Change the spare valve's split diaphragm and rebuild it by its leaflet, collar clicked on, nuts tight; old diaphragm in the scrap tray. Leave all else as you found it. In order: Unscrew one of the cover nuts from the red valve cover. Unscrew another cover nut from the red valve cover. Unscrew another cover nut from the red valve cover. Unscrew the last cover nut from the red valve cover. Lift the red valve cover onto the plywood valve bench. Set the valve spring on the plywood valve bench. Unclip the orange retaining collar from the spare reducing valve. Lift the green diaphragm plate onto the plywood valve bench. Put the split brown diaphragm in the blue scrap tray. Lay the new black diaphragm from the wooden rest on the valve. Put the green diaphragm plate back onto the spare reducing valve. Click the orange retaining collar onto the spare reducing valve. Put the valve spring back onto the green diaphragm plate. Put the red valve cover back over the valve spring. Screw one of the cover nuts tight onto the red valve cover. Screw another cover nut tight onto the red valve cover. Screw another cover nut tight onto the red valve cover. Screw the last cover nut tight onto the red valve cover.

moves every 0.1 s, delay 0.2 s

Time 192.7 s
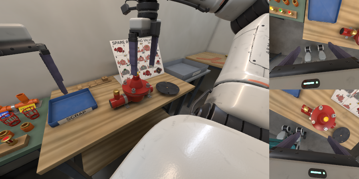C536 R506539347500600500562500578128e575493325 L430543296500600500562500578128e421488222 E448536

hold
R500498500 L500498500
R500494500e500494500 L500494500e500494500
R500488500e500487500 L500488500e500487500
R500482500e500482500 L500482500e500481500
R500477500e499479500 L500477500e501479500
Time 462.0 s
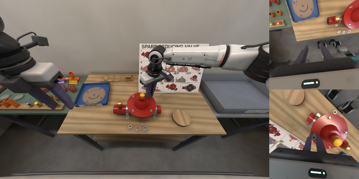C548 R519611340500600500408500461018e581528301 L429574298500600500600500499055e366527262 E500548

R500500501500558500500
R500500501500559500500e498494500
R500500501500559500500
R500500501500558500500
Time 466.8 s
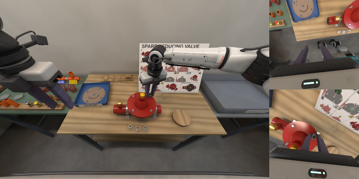C548 R519611340500600500595500532027e582531301 L429573298500600500600500499055e366527262 E500548

R500500500
R500500500500504500500
R500500500500524500500
R500500500500546500500
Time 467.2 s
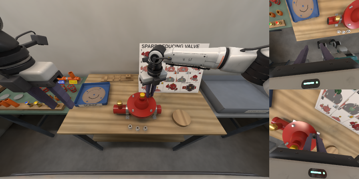C548 R519611340500600500595500532018e582531301 L429573298500600500600500499055e366527262 E500548

R500500500500556500500
R500500500500558500500
R500500500500558500500
R500500500500558500500e499495500
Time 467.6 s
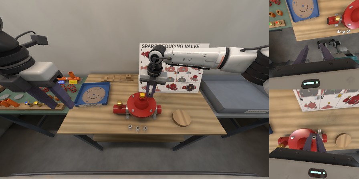C548 R520611340500600500594500466018e582531301 L429573298500600500600500499055e366527262 E500548

R499500500500559500500
R499500500500559500500
R499500500500558500500
R499500500500558500500
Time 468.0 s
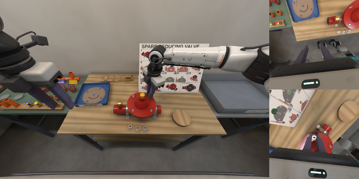C548 R520611340500600500544500410018e582530301 L429574298500600500600500499055e366527262 E500548

R499500500500558500500
R499500500500558500500e499496500
R499500500500559500500
R499500501500559500500
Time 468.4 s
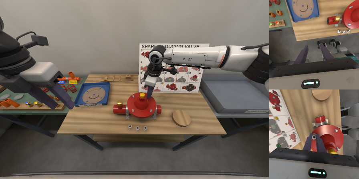C548 R519611340500600500460500408018e582530301 L429574298500600500600500499055e366527262 E500548

R500500501500558500500
R500500501500558500500e498493500
R500500501500558500500
R500500501500559500500
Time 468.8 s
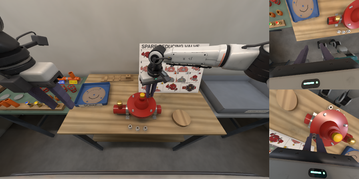C548 R519611340500600500402500482018e582528301 L429574298500600500600500499055e366527262 E500548

R500500501500559500500
R500500501500558500500
R500500501500558500500
R500500501500559500500
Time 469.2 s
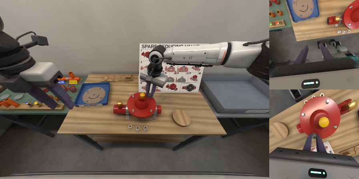C548 R519611340500600500423500564018e581526301 L429574298500600500600500499055e366527262 E500548

R500500501500559500500
R500500500500554500500e497493500
R500500500500534500500
hold
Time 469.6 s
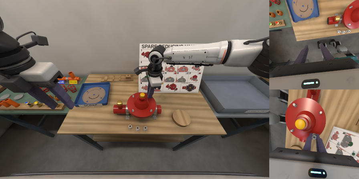C548 R519611340500600500500500600018e581525301 L429574298500600500600500499055e366527262 E500548

R500500500500502500500
hold
hold
R500500500500500500510
R500500500500500500509
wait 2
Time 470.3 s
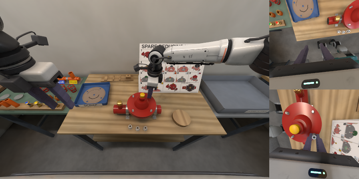C548 R519611340500600500520500598018e580523301 L429574298500600500600500499055e366527262 E500548

hold
hold
R500500500500496500500
R500500500500475500500
